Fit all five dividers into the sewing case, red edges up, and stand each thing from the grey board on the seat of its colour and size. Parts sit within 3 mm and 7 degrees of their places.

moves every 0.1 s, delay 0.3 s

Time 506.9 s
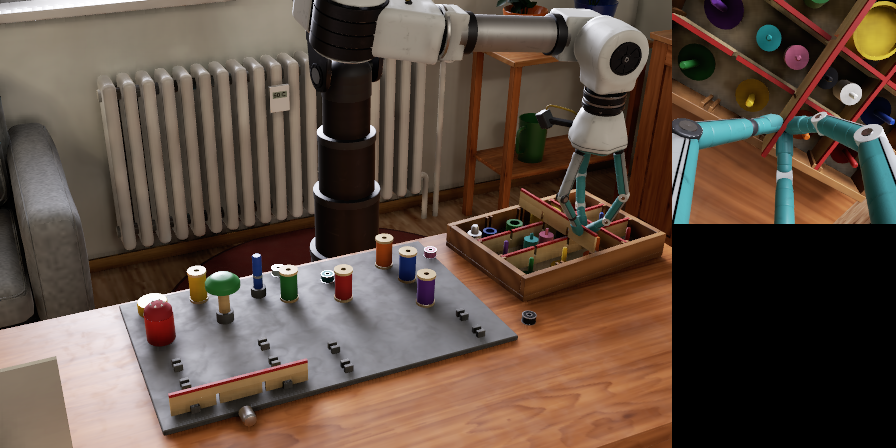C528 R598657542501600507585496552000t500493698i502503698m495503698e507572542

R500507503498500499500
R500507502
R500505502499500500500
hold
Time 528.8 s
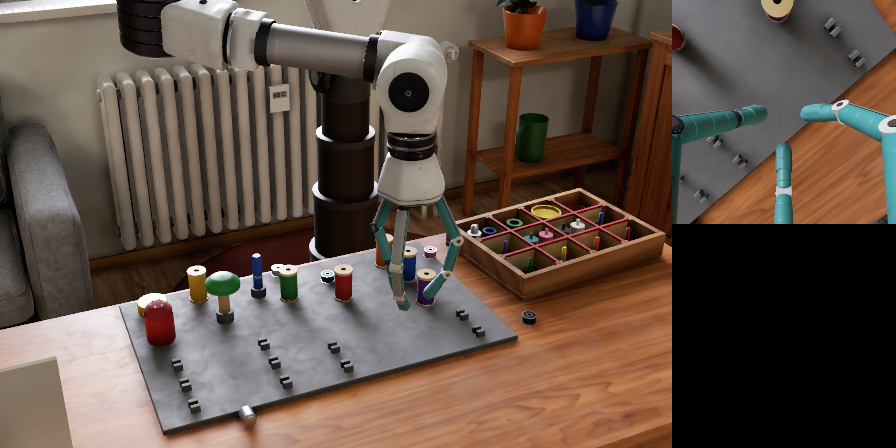C528 R524652487502600500560498420035t500476700i521512699m479512699e443567535

R469502476500523501500
R468501475499522501500
R468501475499522501500
R468501476500522501500
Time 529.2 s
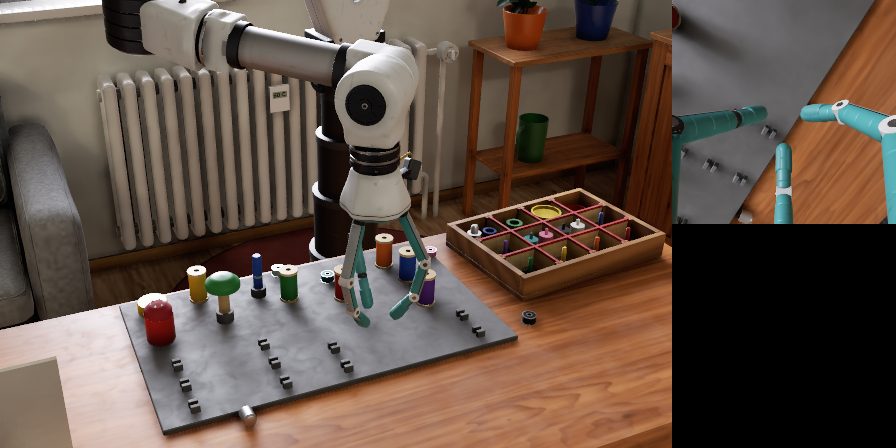C528 R512653478502600500536499407035t500476700i521512699m479512699e439566536

R468501477500523500500
R468502477500523500500
R468502476500523500500
R468503476500522501500e517502495
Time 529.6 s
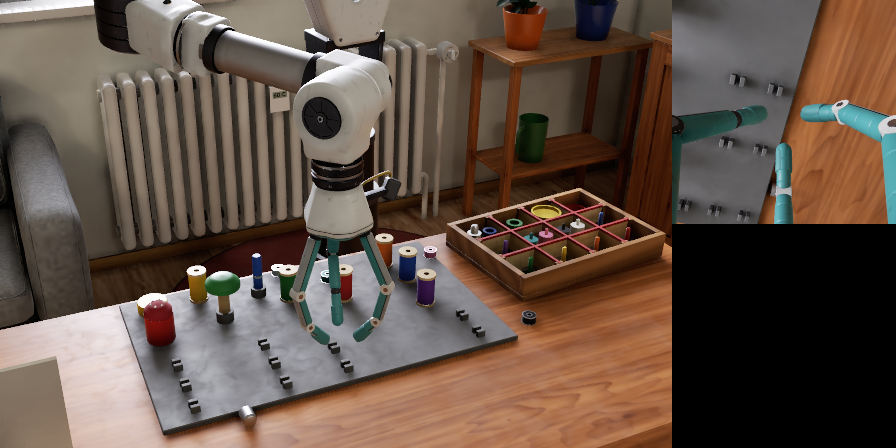C528 R501653468501600499509499400035t500476700i521512699m479512699e436566537

R469504477500522501500e520503494
R469506478500522501500
R470510479500523500500
R474515483500521500500
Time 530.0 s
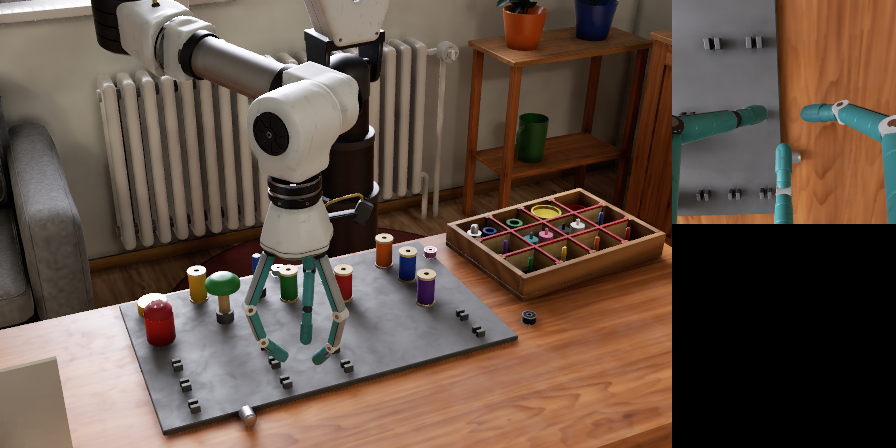C528 R489654459501600500481500402035t500476700i521512699m479512699e436566537

R482519489500518501500
R490517495500513501500
R496509500
R498503503499503500500
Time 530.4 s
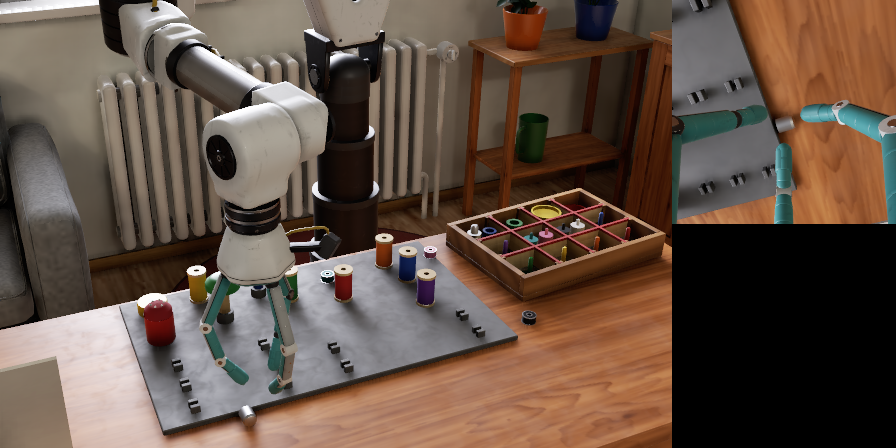C528 R478658451501600501455501411035t500476700i521512699m479512699e439567536

hold
hold
hold
R501492504
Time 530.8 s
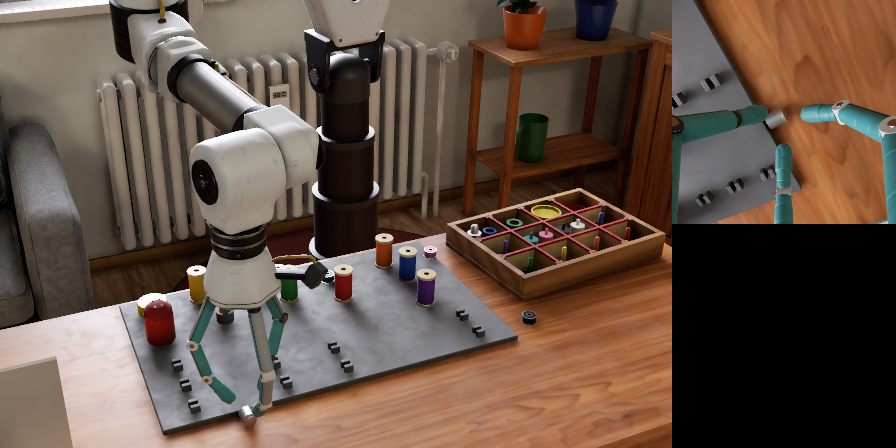C528 R475662448500600501445501417035t500476700i521512699m479512699e442569536

R501483504
R501470503
R501461503
R501456503
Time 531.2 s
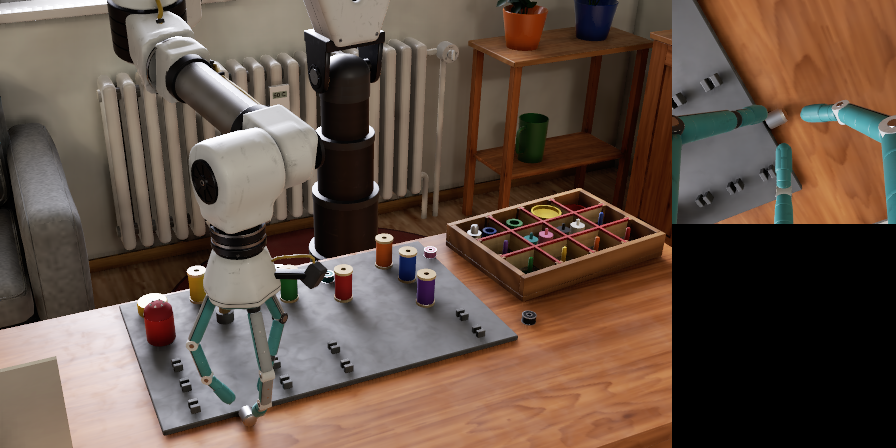C528 R475662449500600501444501417035t500476700i521512699m479512699e441569536

R501458504e514486495
R501465504
R501475503
R501486503
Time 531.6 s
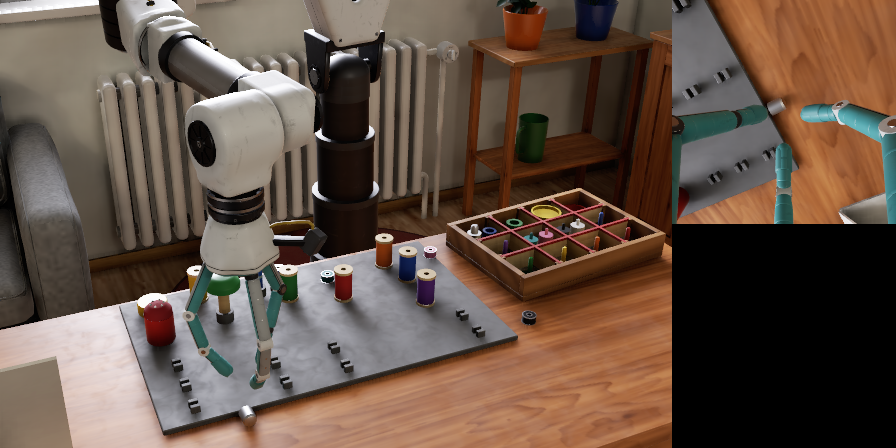C528 R475650448500600500445500417034t500476700i521512699m479512699e438565536

hold
hold
hold
R500508504
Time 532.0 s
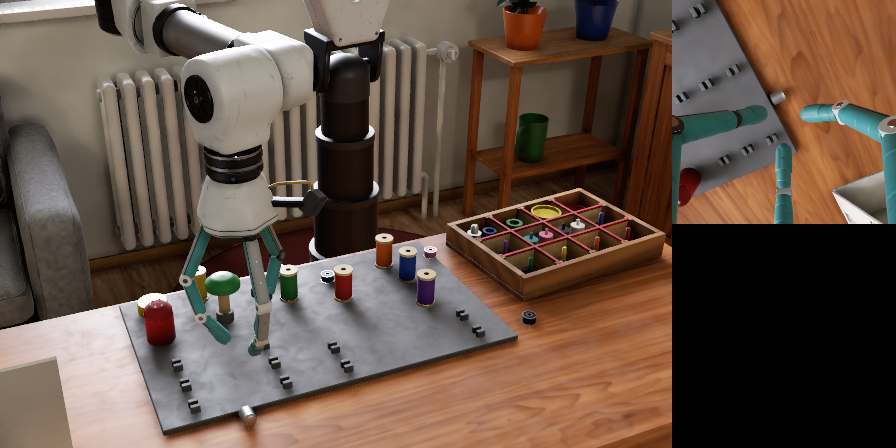C528 R475640448500600500445500417034t500476700i521512699m479512699e437560536

R500518504
R500532504500501500500
R500540503499502500500
R500547504
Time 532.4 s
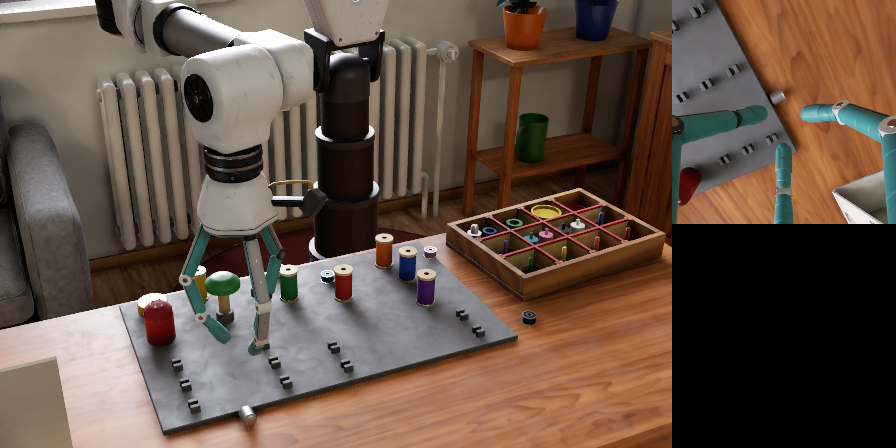C528 R475641448500600501445501417034t500476700i521512699m479512699e437560536

R500548504499502500500
R501545504
R501539504500501500500e538521497
R501529505
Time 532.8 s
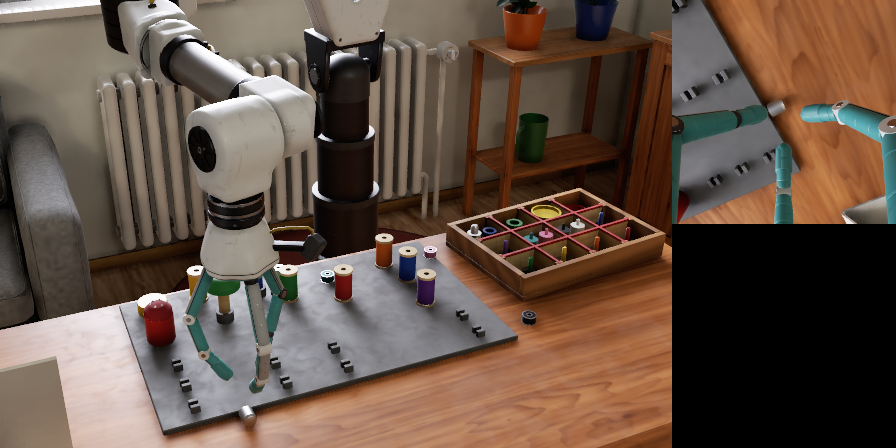C528 R475656448500600500443500418034t500476700i521512699m479512699e439566536

R501519505
R501509505
hold
R503499506
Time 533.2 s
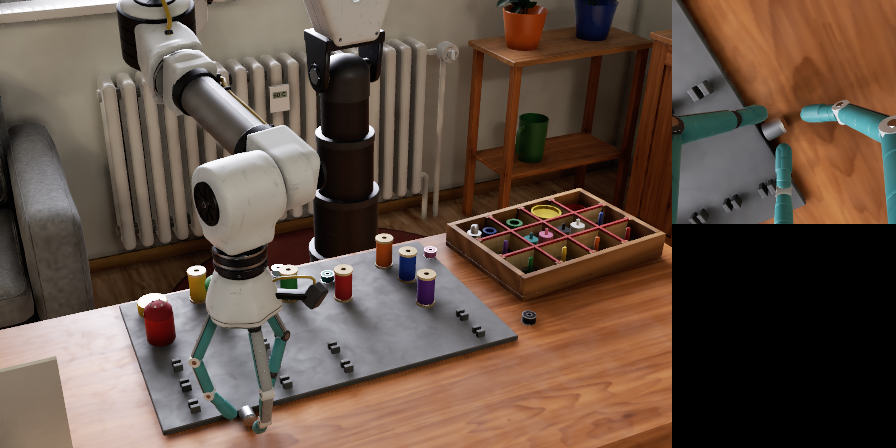C528 R475669448500600501442501419034t500476700i521512699m479512699e444572536

hold
hold
hold
hold
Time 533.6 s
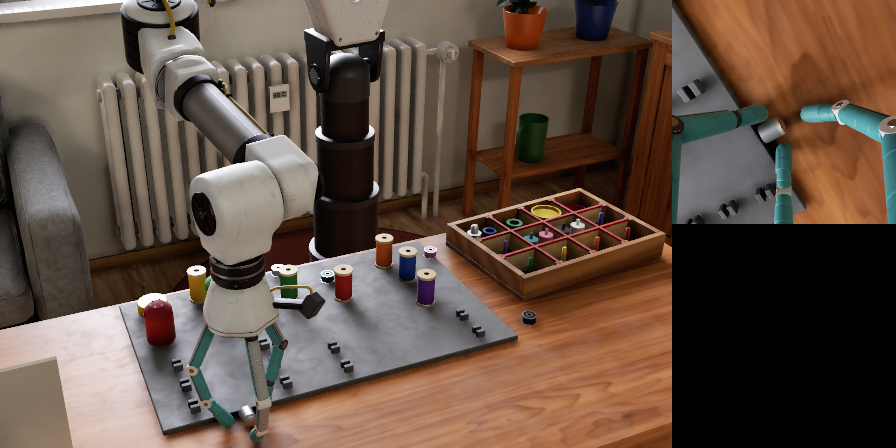C528 R474671448500600501441501419034t500476700i521512699m479512699e445573536

R506498507
R508497507
hold
hold
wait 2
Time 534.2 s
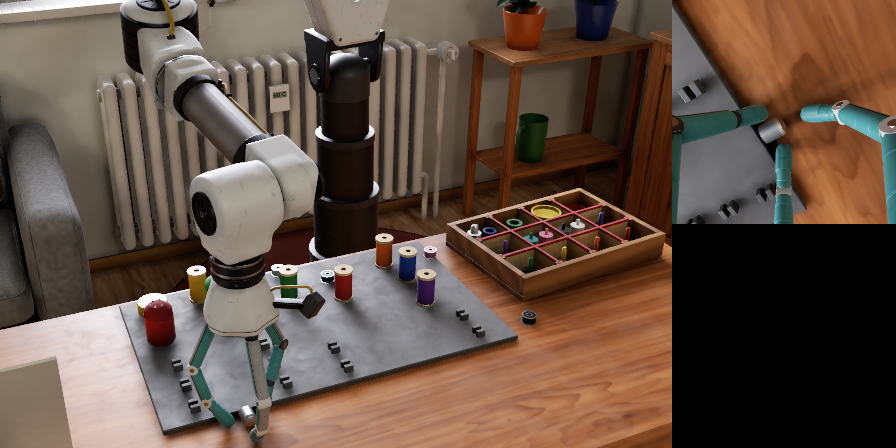C528 R474671448500600501441500419034t500476700i521512699m479512699e445573536

R505498507t500508500i501500500m507496500
hold
hold
Rm502499500
Rt500501500m502499500
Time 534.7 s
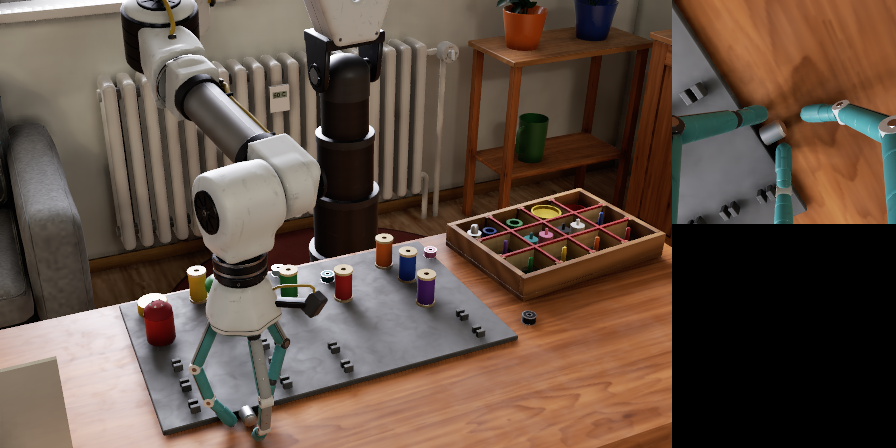C528 R475671448500600501441500419032t500479700i521512699m481511699e445573536

Rt500502499m503498500
hold
Rt500503499m504497499
Rm503496498
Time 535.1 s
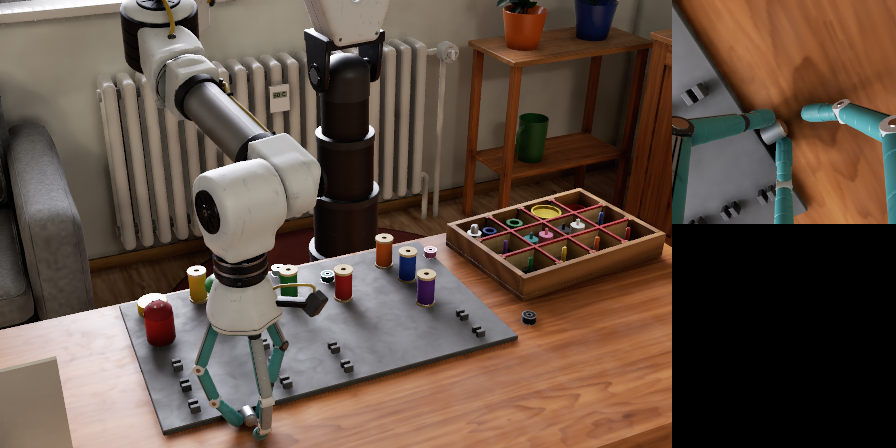C528 R475671448500600501441500419025t500484700i521512699m486508700e445573536

hold
Rt500502500m502495497
hold
hold
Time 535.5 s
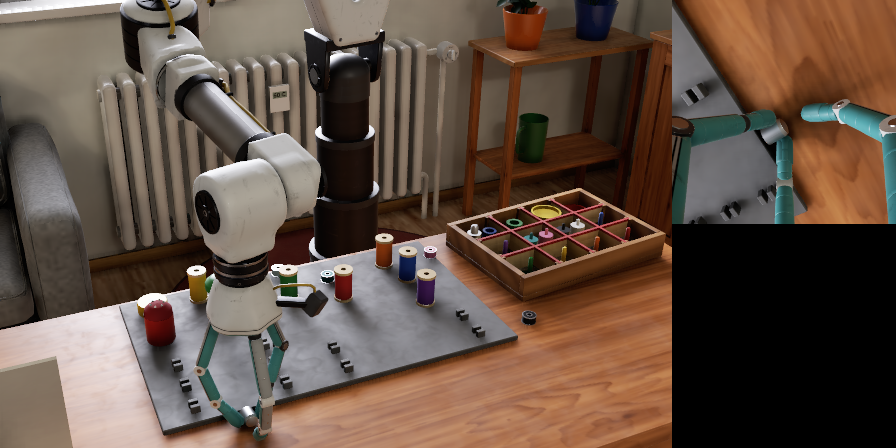C528 R475671448500600501441500419024t500485699i521512699m487508700e445573536

hold
hold
R504498506
hold
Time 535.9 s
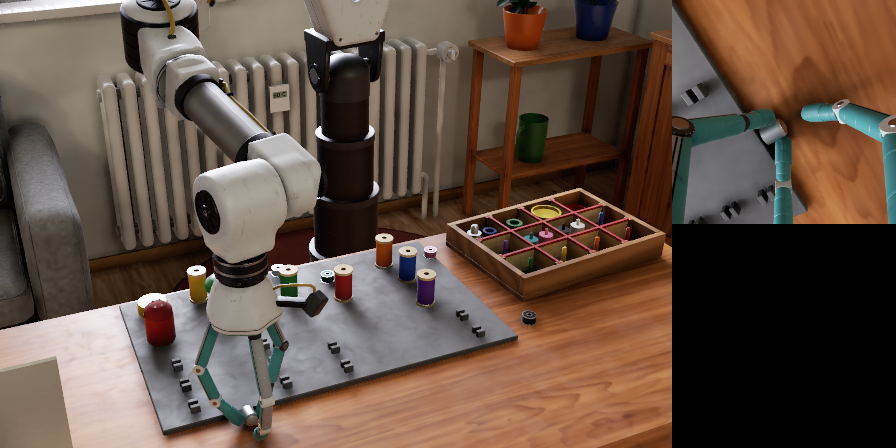C528 R475671448500600501441500419024t500484700i521512699m487507698e445573536

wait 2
R503489506
R502481505499499500500
R503474506496495498500
R506475510494490497500
R509479514491487495500
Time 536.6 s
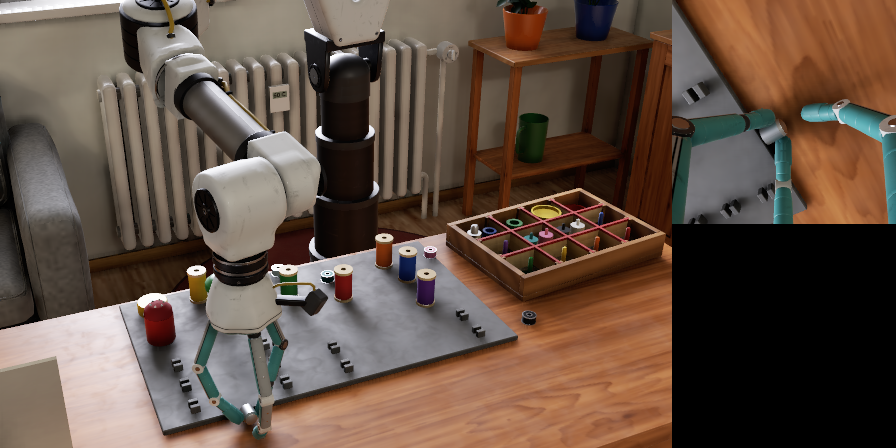C528 R475669448500600501441500419024t500484700i521512699m487507698e445573536

R510483516490487494500
R513488519490486493500
R515491520491486493500
R516495521491485493500
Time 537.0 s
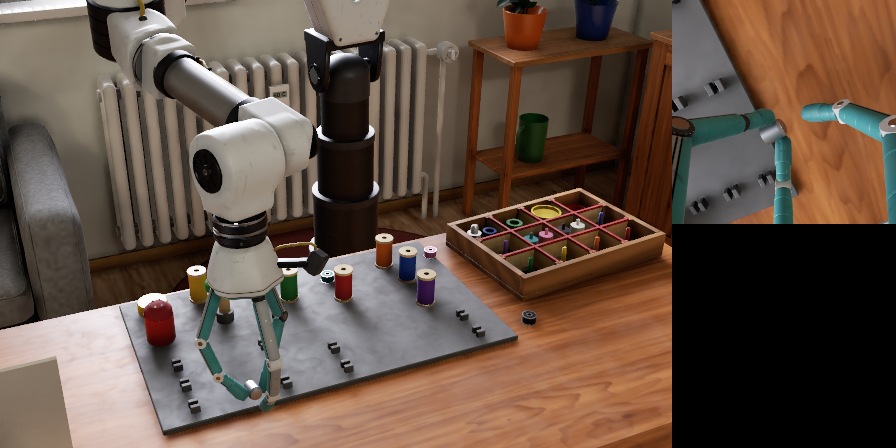C528 R477662450503600494449497414024t500484700i521512699m487507698e434569538

R516497522492485492500e482500509
R516499522492485492500
R516499521492485491500
R516501522493485491500
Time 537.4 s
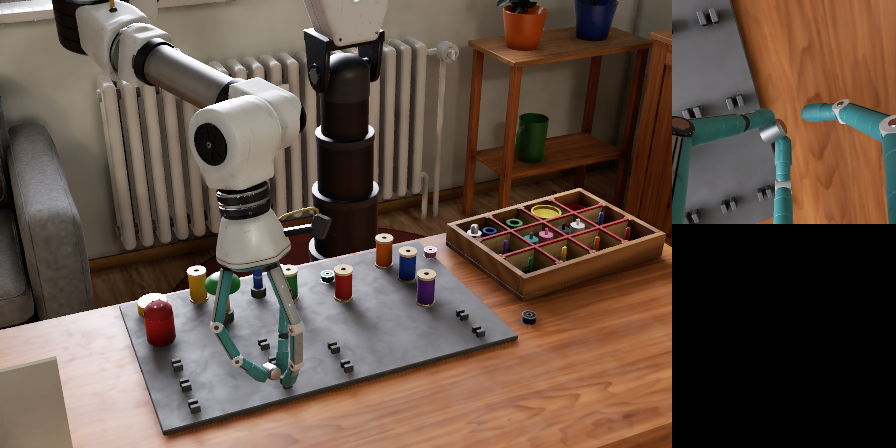C528 R483658456514597482466488407024t500484700i521512699m487507698e421568544

R515501521493486490500
R515501521494486490500
R516501521494486490500
R516502520494485490500
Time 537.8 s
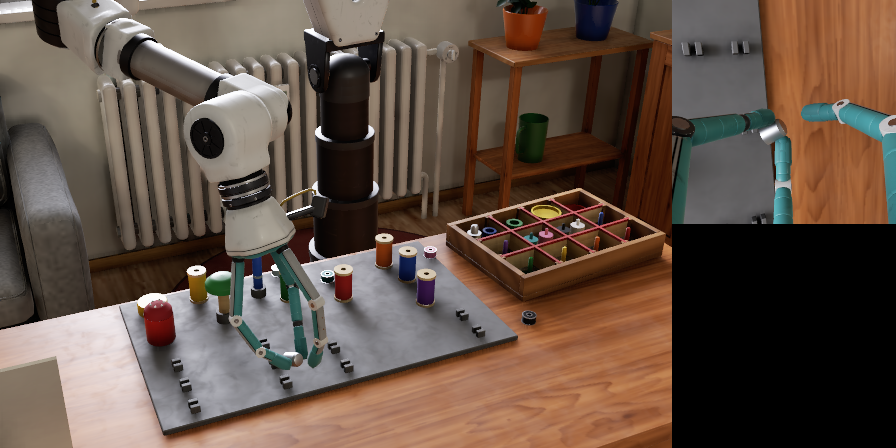C528 R490658462528593477482482403024t500484700i521512699m487507698e412567549

R516503521495485490500
R516502520495485489500
R516502521496485489500
R515502519496485489500
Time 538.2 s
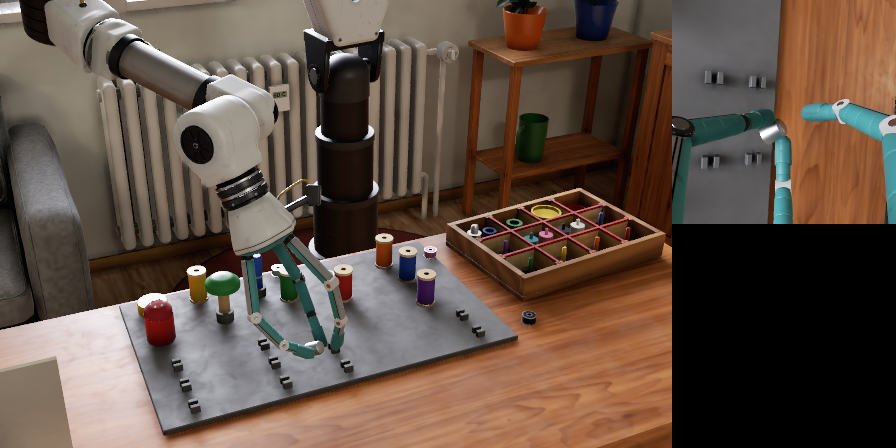C528 R496658468543587476496475403024t500484700i521512699m487507698e406567554

R516502519496485489500
R516502519497486489500
R516503519498486489500
R517502518498486489500
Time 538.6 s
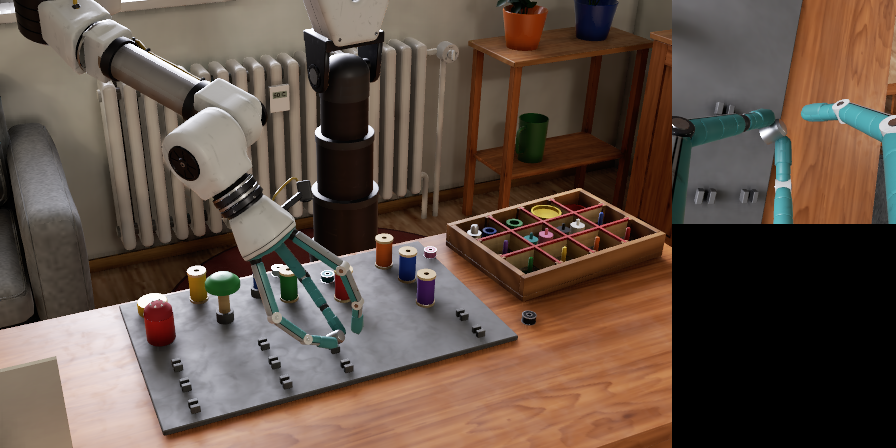C528 R503658475559579481511470405024t500484700i521512699m487507698e403567556

R517502518498485488500
R517502518499485488500
R517502518500485488500
R518502518500485489500
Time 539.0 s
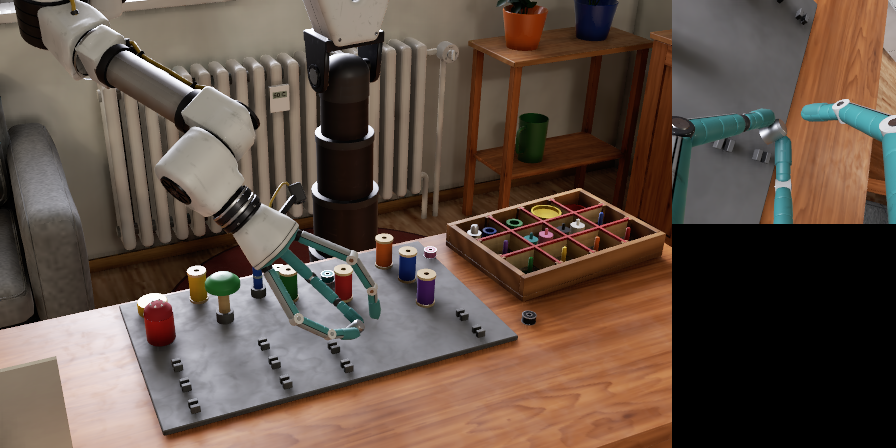C528 R509658481571569490522464409024t500484700i521512699m487507698e403569557

R518503518500485489500e525525489
R517503517501485489500
R517504517501485488500
R517506517502485488500
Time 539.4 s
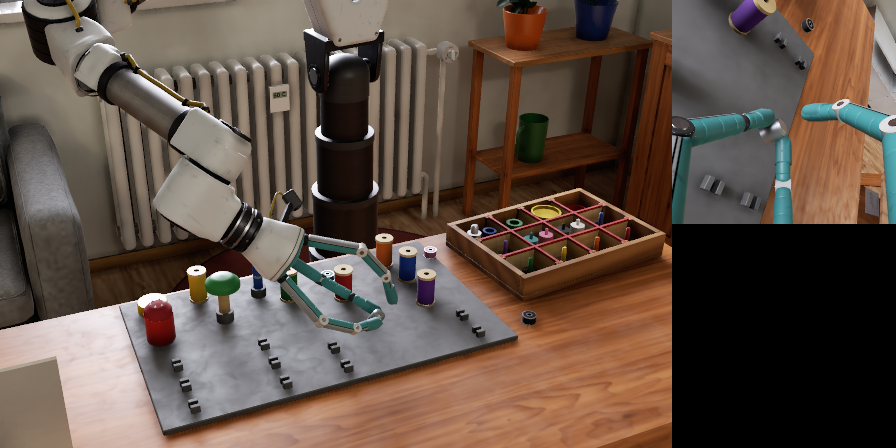C528 R516658488581558504532460414024t500484700i521512699m487507698e407575556

R517509516502486489500
R514512513503487490500
R511514510503488491500
R506511507502492494500
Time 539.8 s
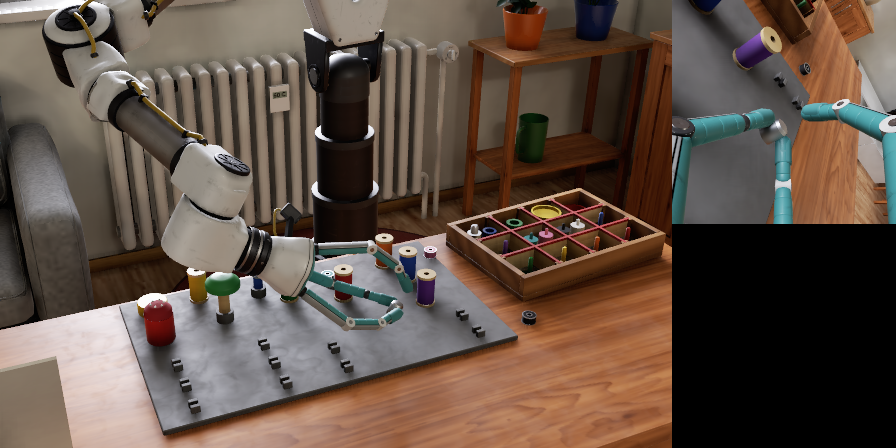C528 R521659493586547518540456420024t500484700i521512699m487507698e414582553

hold
hold
hold
hold
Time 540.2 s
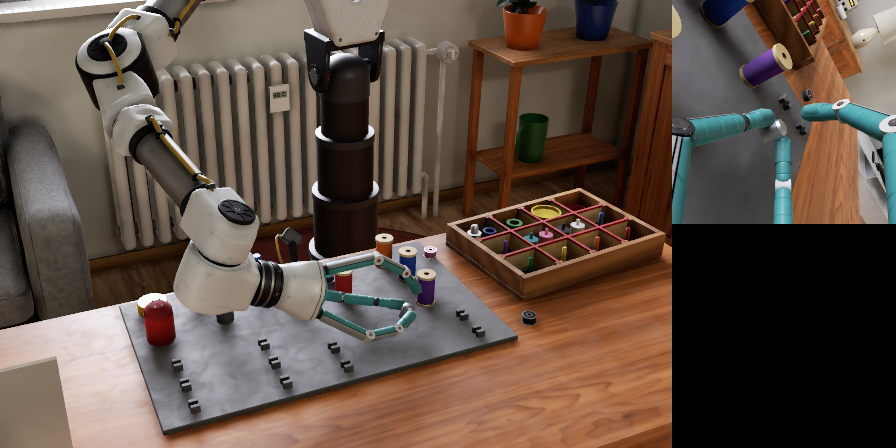C528 R526663498588536532547454424024t500484700i521512699m487507698e425591550

hold
hold
R500499501
R499500501
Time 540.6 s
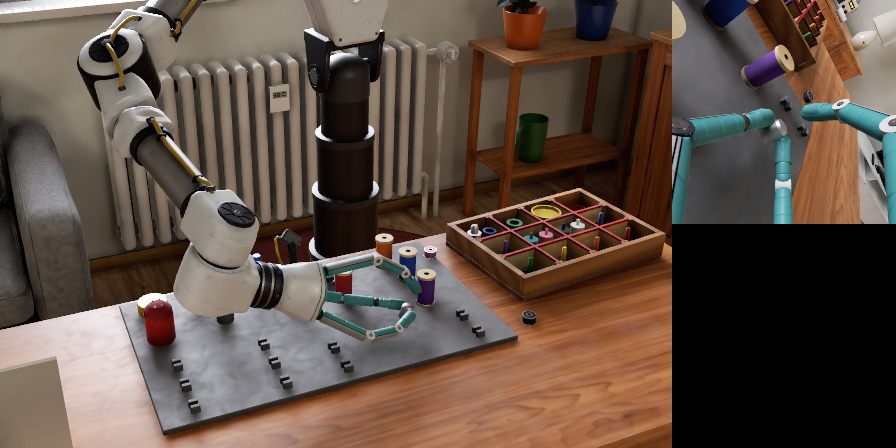C528 R525663498588536533547454425024t500484700i521512699m487507698e425592550

hold
hold
R500499502
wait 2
R500500502
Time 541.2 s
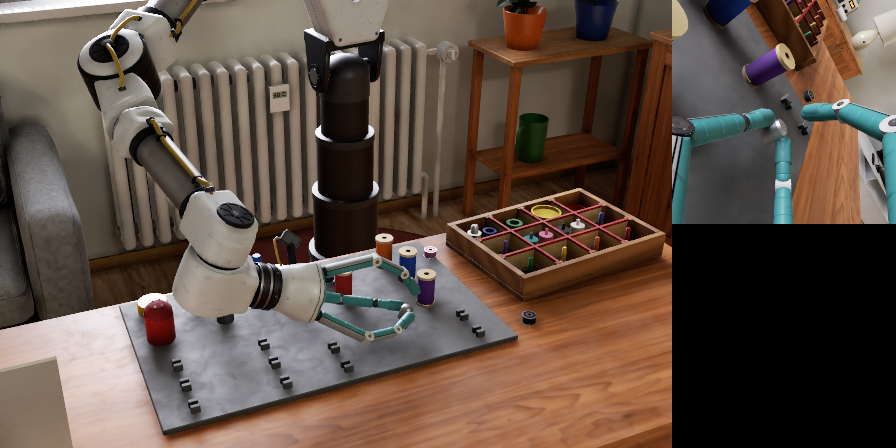C528 R525663498588536533547454425024t500484700i521512699m487507698e426592550

R500502502
R501504502
R501505502
R501505502
R500505502
R500504502
hold
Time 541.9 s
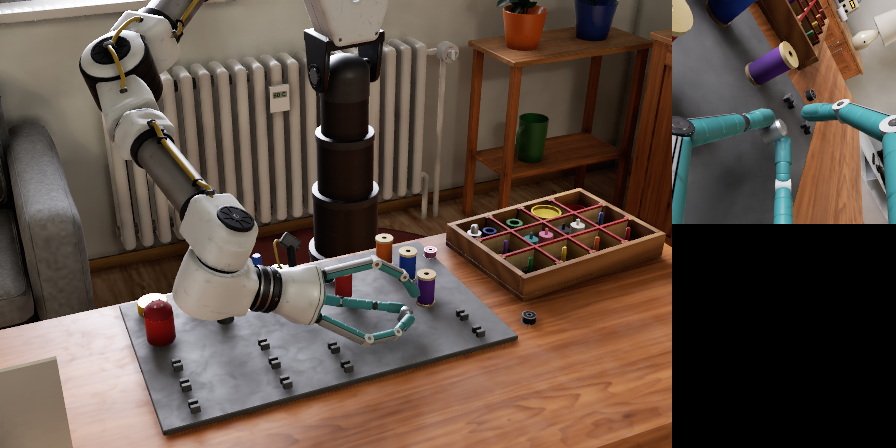C528 R525664498588536533547454425024t500484700i521512699m487507698e426593550

hold
hold
Rt500501499m500501501
Rt500501500
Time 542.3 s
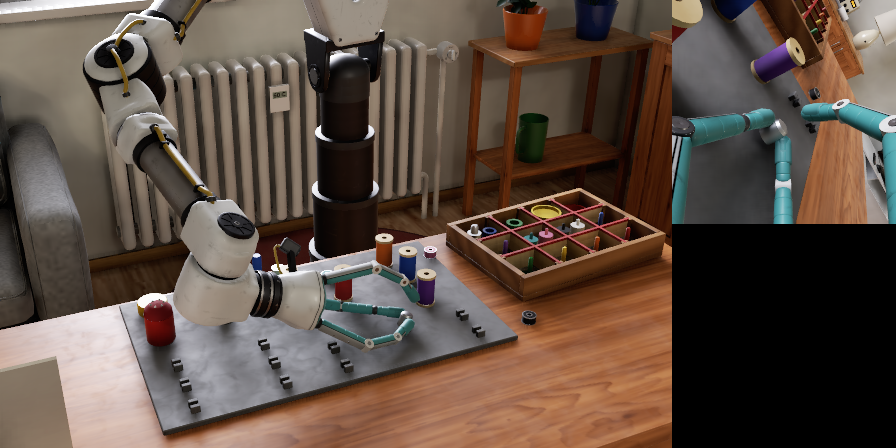C528 R525666498588536533547454425024t500484700i521512699m487507698e427594550

Rt500499500m500499500
Rt500498500i501501500m500499499
Rt500497500i502501500m499500499
Rt500497500i503502500m497501499
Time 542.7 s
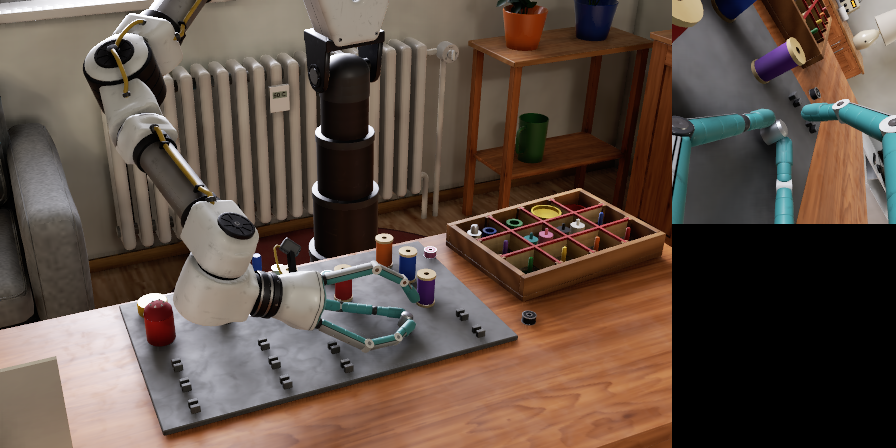C528 R525666498588536533547454425025t500484700i521512699m486509699e427594550

Rt500496500i503502500m496502500
Rt500495500i501501500m496502501
Ri499500500m497502501
R496498500i498499500m498502501
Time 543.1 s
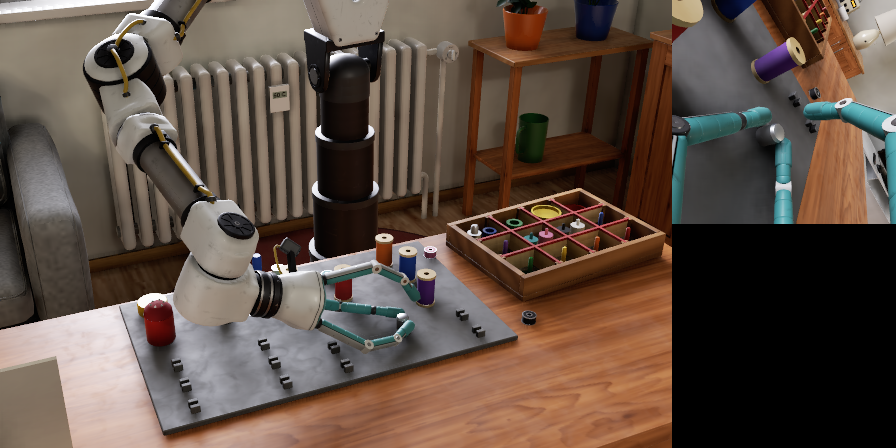C528 R525666498588536533547454425031t500480700i524514699m484509698e427594550

R489495497i497498500
R480490494498500503500i497498500m499501500
R474486491497499507500e503487492
R471483490495498512500e498480492
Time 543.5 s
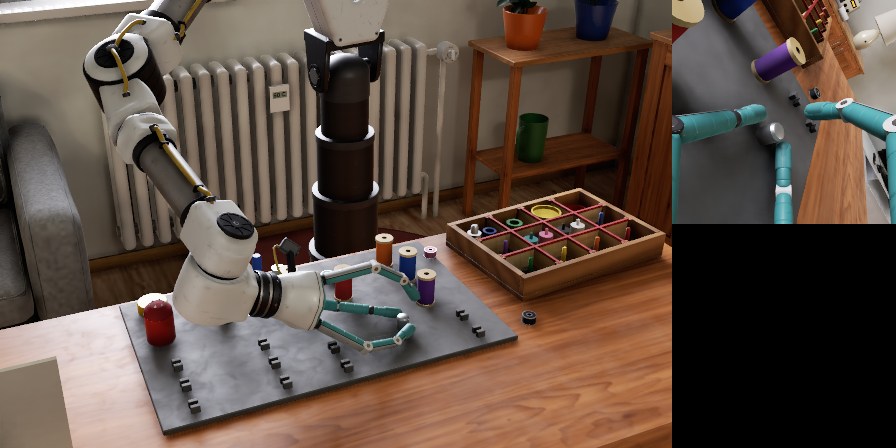C528 R524666497588536533547454425036t500476700i523514699m480511699e427594550

R471482490493497516500e496476491
R471482490492497519500e495475493
R471481490491497520500
R471480490491497521500
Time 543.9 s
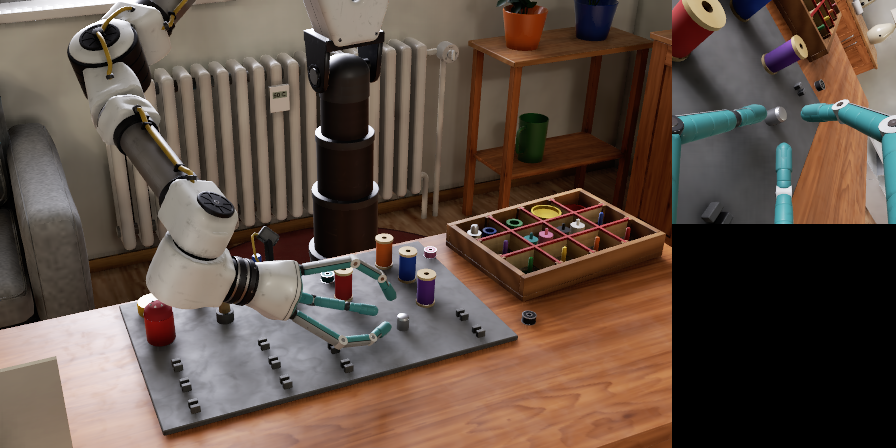C528 R516663494585542532551455426035t500476700i521512699m480512699e423588549

R472480490491497521500
R477481493492497519500
R487482496492498517500
R502486503492497516500
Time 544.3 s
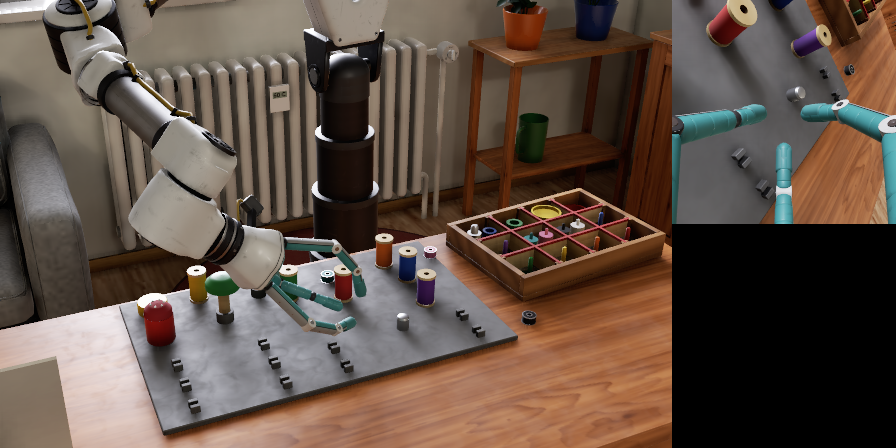C528 R505658490571564530563462433035t500476700i521512699m480512699e416577549

R519492509492497517500
R532499514491497519500
R539502516490497520500
R540503517490497520500e533502482
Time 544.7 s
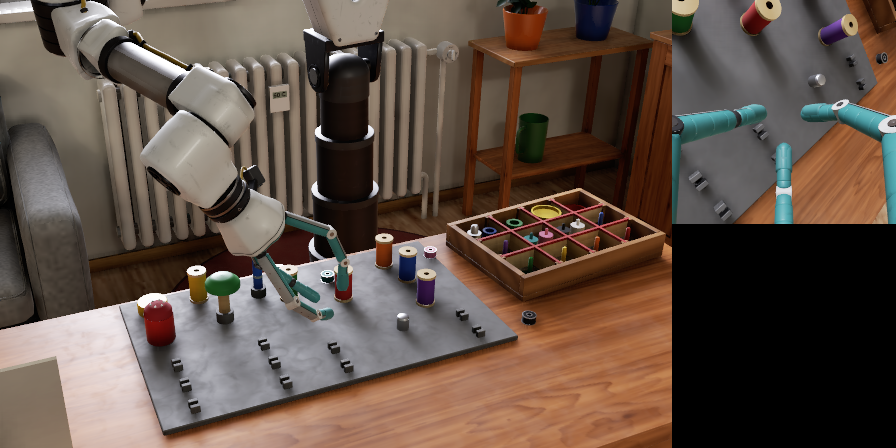C528 R498652488552582524574471439035t500476700i521512699m480512699e413570550

R540503518490497519500e537502481
R539504518489497519500
R539507518489497519500
R535509516489497518500
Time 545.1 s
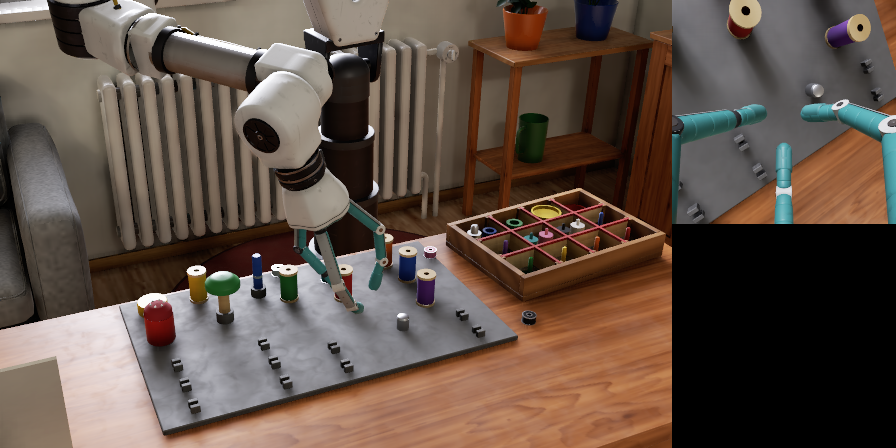C528 R508654491533593517581482444035t500476700i521512699m480512699e419569545

R528513513491497515500
R518511509493498511500
R508507506
hold
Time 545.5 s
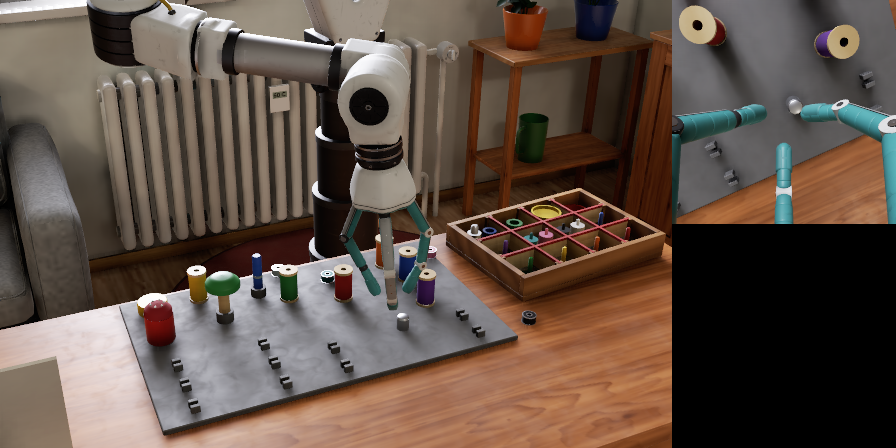C528 R521657496507600504586496449035t500476700i521512699m480512699e434571539

R500501502
hold
hold
hold
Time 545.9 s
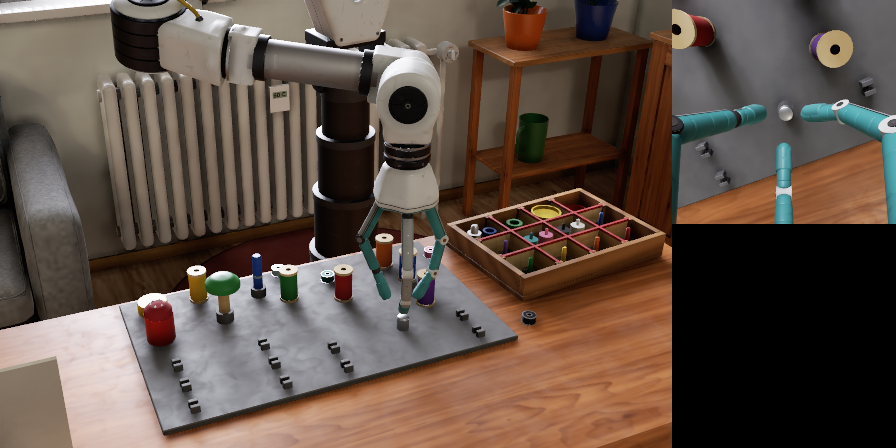C528 R524659497500600499586500450035t500476700i521512699m480512699e441572537

hold
R501501503
hold
hold
R500500503
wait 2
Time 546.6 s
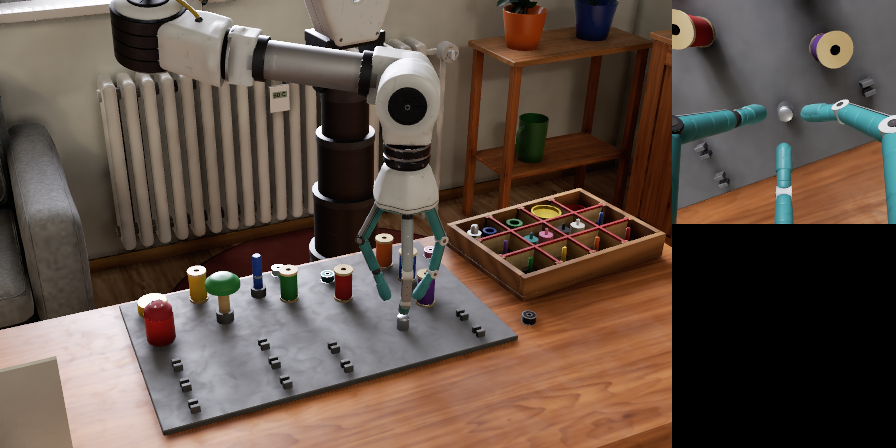C528 R524659497500600500586500450035t500476700i521512699m480512699e441572537

R501506502t500503499i498499500m502499500
R502512502t500505499i496498499m504498499
R502518502t500511497i487493496m513493496
R501519502t500501500i498499500m502499500
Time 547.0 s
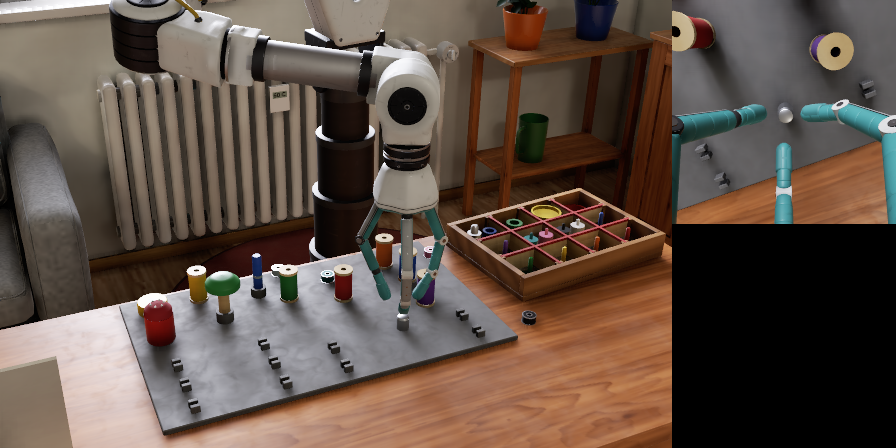C528 R524659498500600500586499450035t500476700i521512699m480512699e441572537

R501517502t500497501i503502502m496502502
R501513502
R501508502
R500504502i501500500
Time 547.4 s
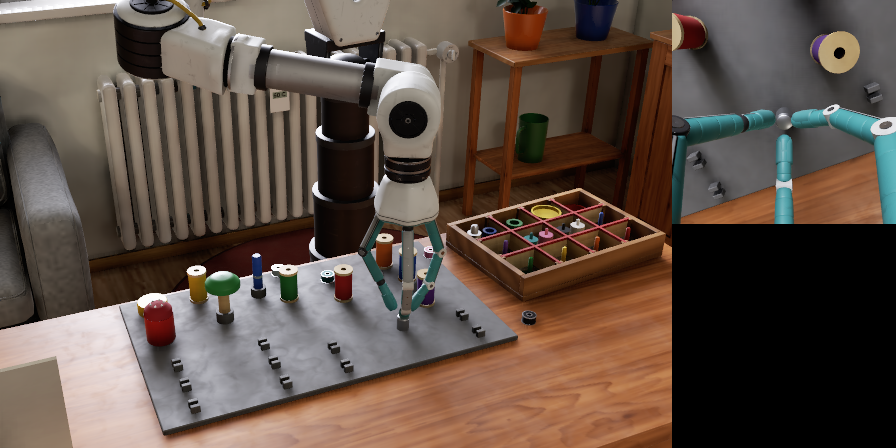C528 R524665498500600500586500450016t500484698i512507697m488507697e442575537

hold
hold
hold
Rt500502500i498499500m502499500
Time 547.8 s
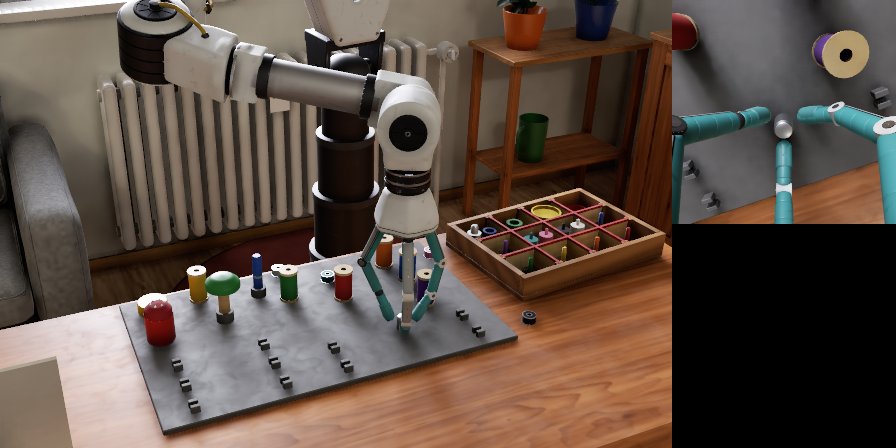C528 R524668498500600500586500450028t500480699i518511700m482510699e442576537

Rt500508500i496498500m504498500
Rt500504500i496498500m504497500
Rt500504500i496497500m504497500
Rt500504500i496497500m504498500
Rt500501500i499499500m501500500
Rt500503499i494497498m506497498
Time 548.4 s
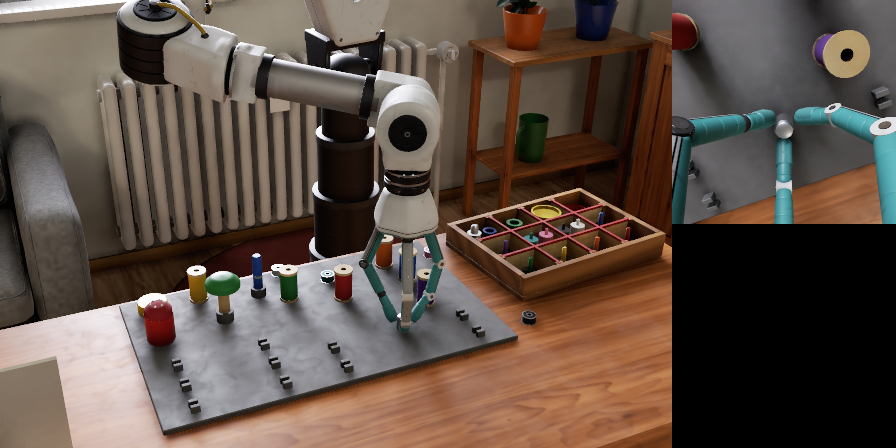C528 R524668498500600500586499450019t500486699i515509699m485508699e442576537

Rt500507497i489494495m511493495
R500499502m510494496
R501490502i491495497
R502479504i491496497e499491498
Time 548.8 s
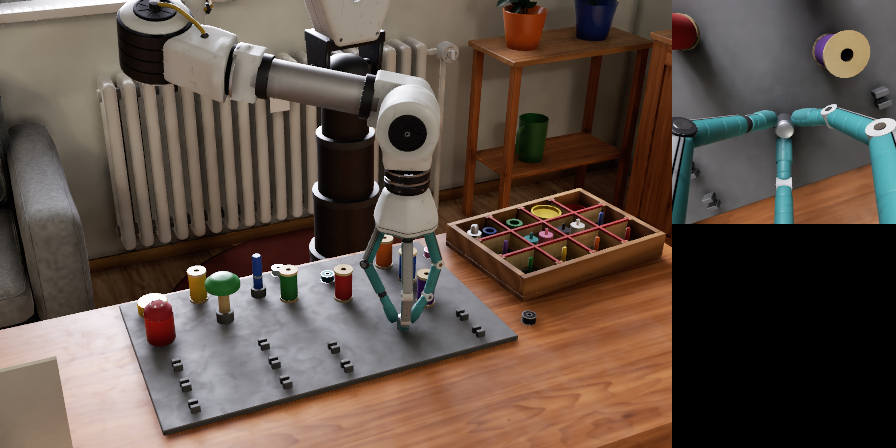C528 R524668498500600500586499450015t500487699i512507700m488507700e442576537

R507465512e499486497
R513458524e501485496
R522460538e506489496
R528469549e511494496
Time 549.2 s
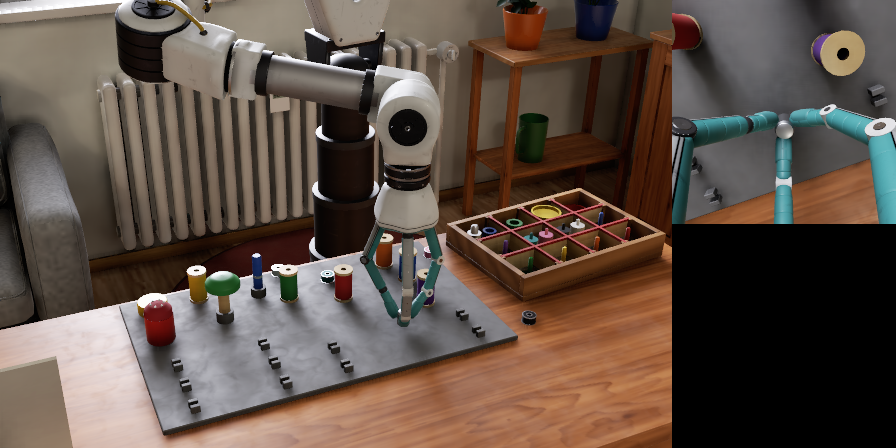C528 R524665498500600499586499450013t500488699i512506699m488507699e442575537

R532481557
R534489560
R534495562
R535498562
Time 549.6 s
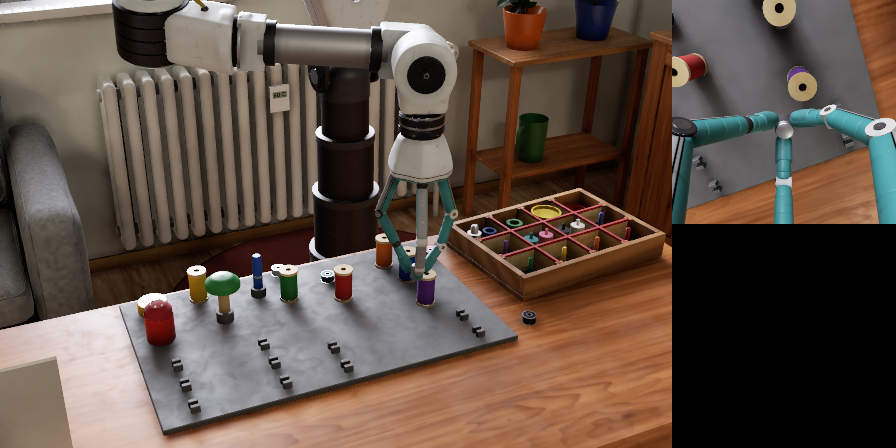C528 R529653506501600499586499450013t500488699i512506699m488507699e443570536

R535500562e529508498
R534502561
R533507558501500500500
R529512552
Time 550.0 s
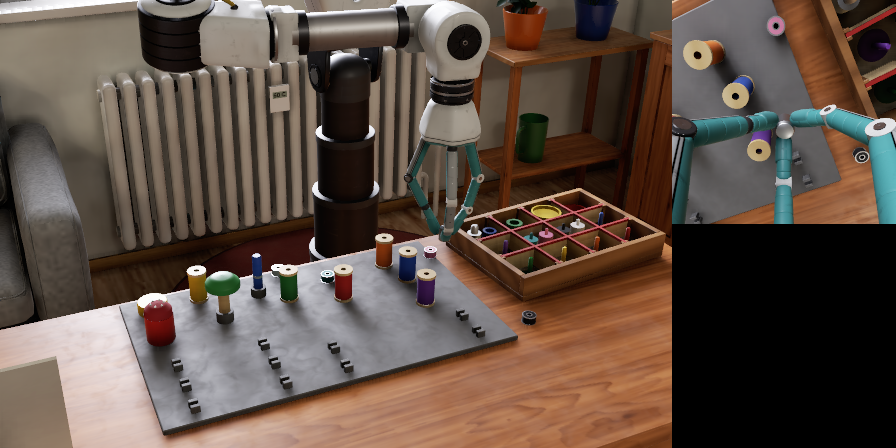C528 R541648527500600499586499450013t500488699i512506699m488507699e452572534

R521517538
R512519523
R505515510
hold
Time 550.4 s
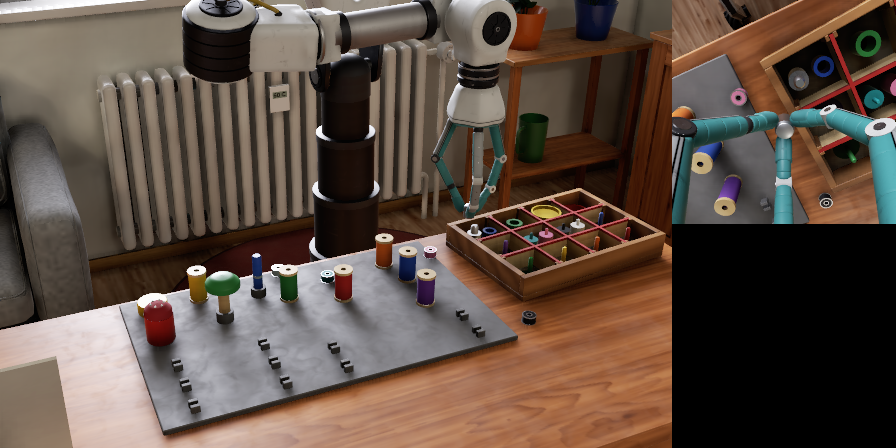C528 R555650549500600500586500450013t500488699i512506699m488507699e466576534

hold
hold
hold
hold
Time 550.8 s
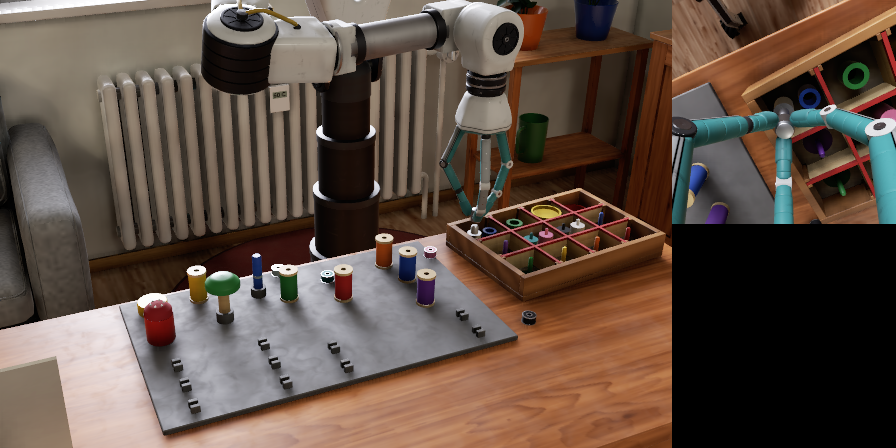C528 R558655555500600500586500450013t500488699i512506699m488507699e470580535

hold
hold
R500500501
Ri490497496m509494496
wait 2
R501501502
